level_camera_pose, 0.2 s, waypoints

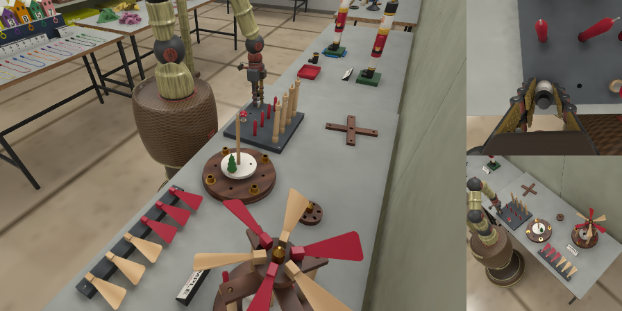R 98 696 1192, 7 100 -3, -47 1 -88, 30. Base. Camera 726, -2 66 75, 100 3 0
R524674548507600497453501412030 B500500500

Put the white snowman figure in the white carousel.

R524668548506600497453500412000 B501501500
